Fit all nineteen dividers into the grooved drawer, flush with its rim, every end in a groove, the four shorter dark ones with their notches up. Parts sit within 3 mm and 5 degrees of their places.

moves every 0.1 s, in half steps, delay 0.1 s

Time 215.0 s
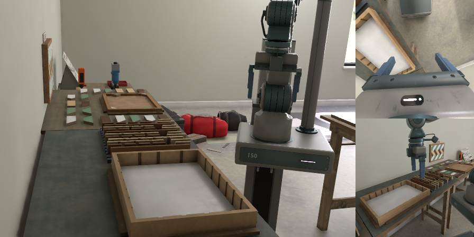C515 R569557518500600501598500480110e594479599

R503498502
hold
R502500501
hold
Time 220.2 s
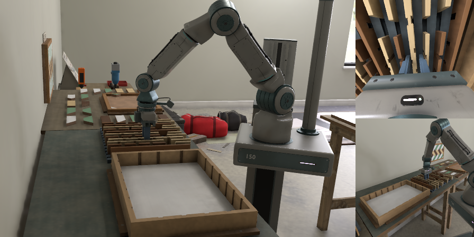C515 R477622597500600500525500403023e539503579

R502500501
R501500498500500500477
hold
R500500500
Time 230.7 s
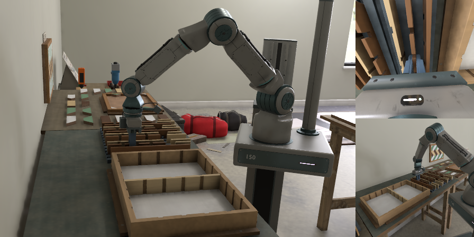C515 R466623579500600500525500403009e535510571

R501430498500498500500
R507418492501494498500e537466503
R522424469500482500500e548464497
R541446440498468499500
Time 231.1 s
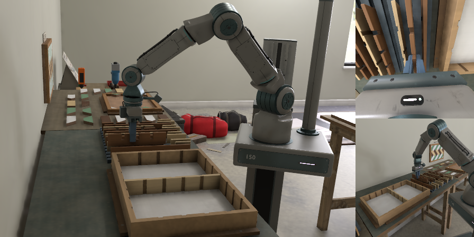C515 R466611578500600500527500404009e540505572

R554468421498462499500
R558482414500460500500
R560492410500460500500
R560498407500460500500
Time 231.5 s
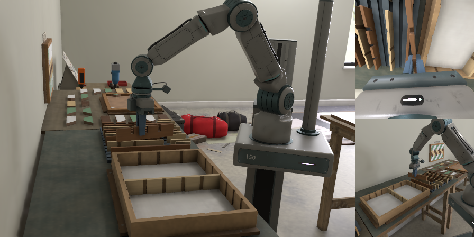C515 R476603564500600500549500413009e551498571

R559500409498460499500
R560500410498460499500
R559500412498458499500
R559500412500458500500
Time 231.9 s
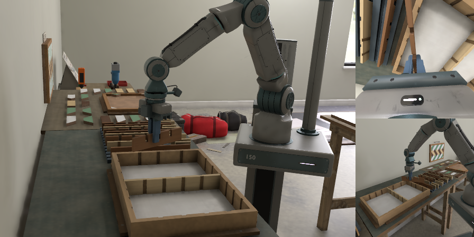C515 R489602546500600499572499430009e559495568

R560500410500460500500
R560498410497460501500
R560498410497460501500
R559500412498460499500
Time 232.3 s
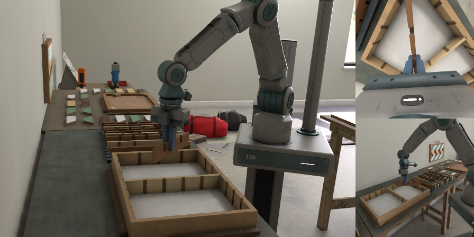C515 R501602528500600499589499454009e564495565

R560500410500460500500
R560500410500460500500
R560500410499460502500
R560502410497460501500
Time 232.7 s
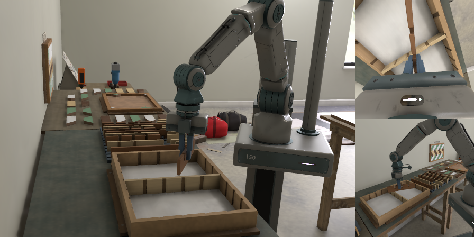C515 R513602510501600499598499481009e568496560

R559504412498460499500
R558508414498460499500
R553514422500464500500
R544518435499470502500
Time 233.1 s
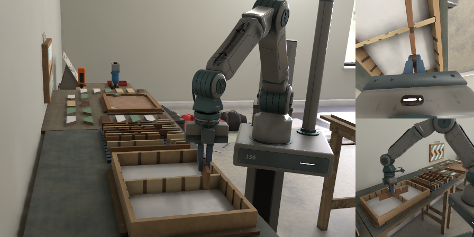C515 R526603492501600498600499509009e571500553

R527522460497480501500
R513524482498490499500
R502516497
hold
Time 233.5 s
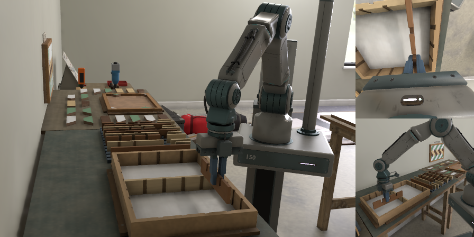C515 R532607483501600497597499525009e571503548

hold
hold
hold
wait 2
R503506499499498502500
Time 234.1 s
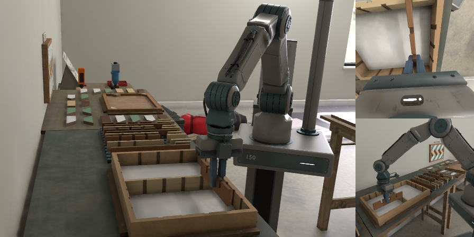C515 R532608483502600497597499525009e571504548

R504514498
R504516498e509506489
R498514499e506506490
R499510502502500501500e504504493
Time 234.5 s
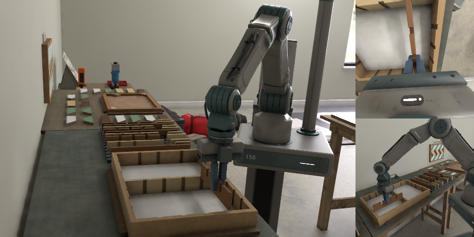C515 R532611482501600497597500526009e572505547

R498508503e499504497
R499508502503500502500e501504494
R500510500505500503500
R500516500
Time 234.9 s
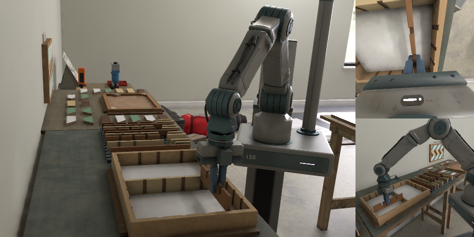C515 R532613483500600499597500526009e572505545

R500522500
R500526500
R500528500
R500528500
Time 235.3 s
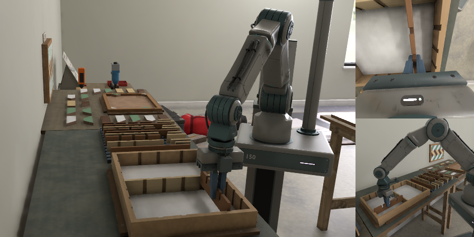C515 R532617483499600500597501526009e572507543

R500522500
R500516500
R500510500
hold
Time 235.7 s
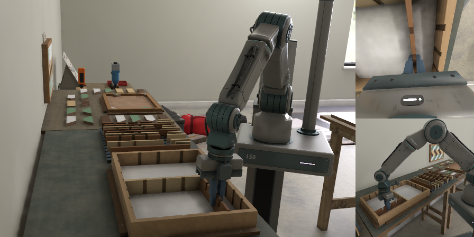C515 R532622482499600500597501526009e571510541

R500502500
hold
hold
R500502500500500500513
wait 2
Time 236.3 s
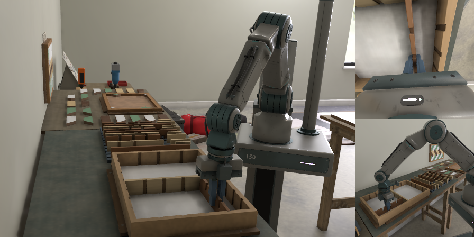C515 R532622482499600500597501526022e571510541

hold
R500490500
R500472500
R495450509500504500500
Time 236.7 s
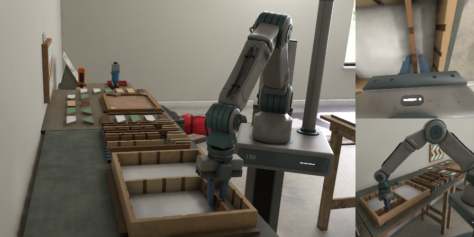C515 R532621482499600500597501526022e571510541

R486434524500514500500
R471436548500524500500
R456454574501530498500
R446474591501534498500
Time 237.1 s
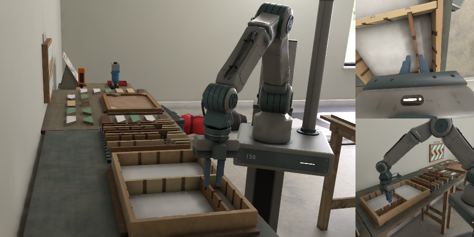C515 R528609489499600500599501514022e572503548

R442488598500536500500
R444494599500536500500
R442500598500536500500
R439500599500536500500
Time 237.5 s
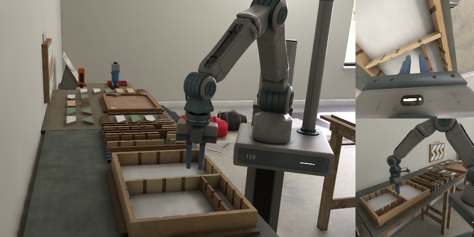C515 R517606508500600500599500489022e570497557

R442500598500536500500
R442498598500536500500
R442500598503536499500
R441500600503536499500
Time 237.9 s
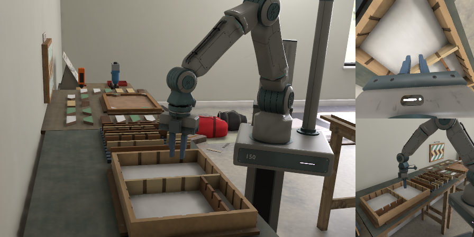C515 R504606528500600500593500464022e565494564

R441500600500536500500
R442500598500536500500
R442500598500536500500e472506516
R442500598502536501500
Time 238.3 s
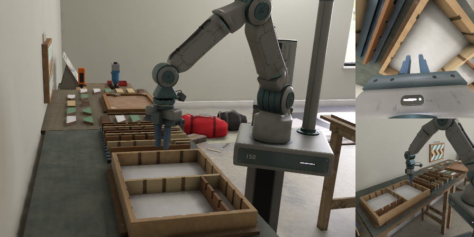C515 R492606548500600500581500442022e560494569

R442500598502536501500
R441500600500536500500
R441500600500536500500
R444500599500536500500
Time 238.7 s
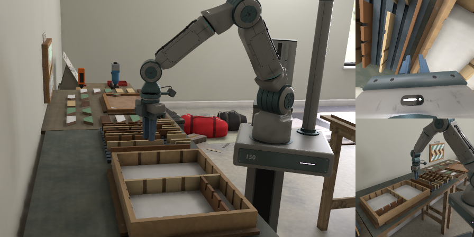C515 R480607568500600500564500423022e553496573

R444500599502536501500
R442502598502536501500
R442506598500536500500
R448514588500532500500
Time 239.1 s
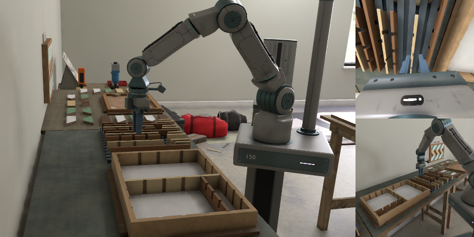C515 R468607588500600501542501409022e543500577

R458520573500528500500
R473524547500520500500
R487526523
R496520507
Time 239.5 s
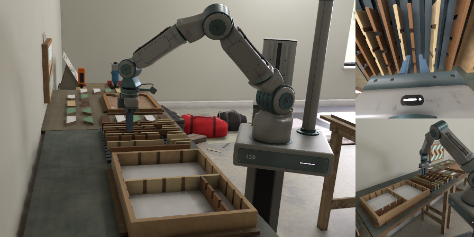C515 R461611601501600500526500403022e534506582

R500510500
hold
hold
hold
hold
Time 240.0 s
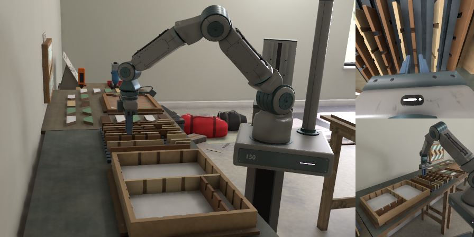C515 R460613601501600501526500403022e532508582

R501512498
R499526497499502502500
R499536497
R500536500
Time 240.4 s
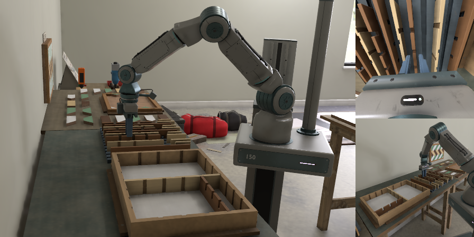C515 R460616601500600500525500403022e531509582

R500532500
R500524500
R500514500
R500506500
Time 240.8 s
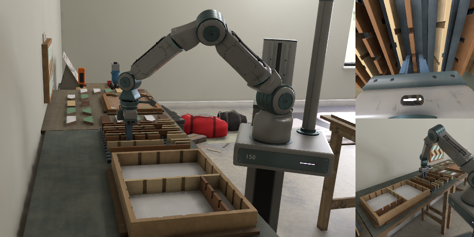C515 R460622601500600500525500403022e529511581

hold
hold
R500500500500500500479
hold
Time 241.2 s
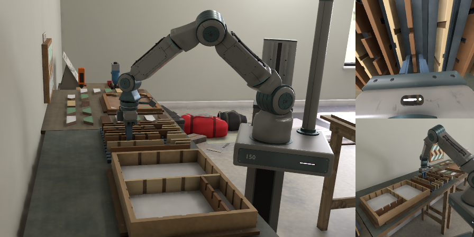C515 R460623601500600500525500403021e528512581

hold
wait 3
R502480501
R503458499
R501430498502498501500
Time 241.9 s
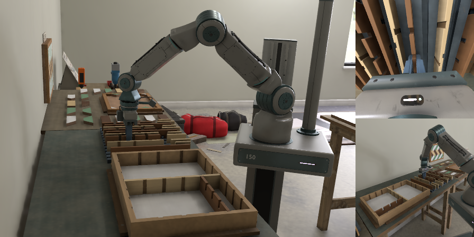C515 R460622601500600500525500403009e529511581

R502418492502494501500e535468495
R516424463500484500500
R532444431498472499500
R543466407500464500500
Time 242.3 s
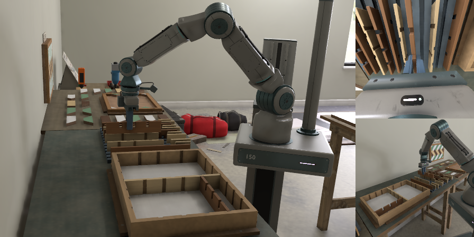C515 R461607599499600500530501404009e536504581

R547482398500462500500
R549492394500462500500
R549496394498462499500
R549500394498464499500
